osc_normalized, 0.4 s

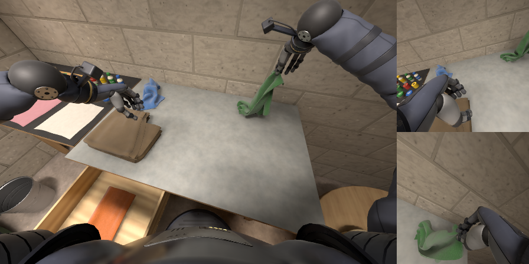R 621 -310 1107, 14 -7 -99, 88 -45 16, 0, tips 16 39 124, 23 52 126, 8 49 126, -13 48 121, -28 49 110. L 458 211 1049, -3 -39 -92, -100 7 0, 38, tips 15 -20 124, 21 -73 125, 4 -73 125, -12 -74 121, -28 -76 109. Base. Head 0 53. Camera 125 0 1368, 61 0 -80, 0 -100 0

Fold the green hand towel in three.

[-0.184, 0.258, 0.326, -0.024, -0.076, 0.221, 1.00, 0.000, 0.000, 0.000, 0.000, 0.000, 0.000, 0.000, 0.000, 0.000, 0.000, 0.000, 0.000, 0.000, 0.000, 0.000, 0.020, 0.009, 0.067, -0.138, -0.002, 0.018, 0.21, 0.000, 0.000, 0.000, 0.000, 0.000, 0.000, 0.000, 0.000, 0.000, 0.000, 0.000, 0.000, 0.000, 0.000, 0.000, 0.000, 0.000, 0.000, 0.000, 0.000]
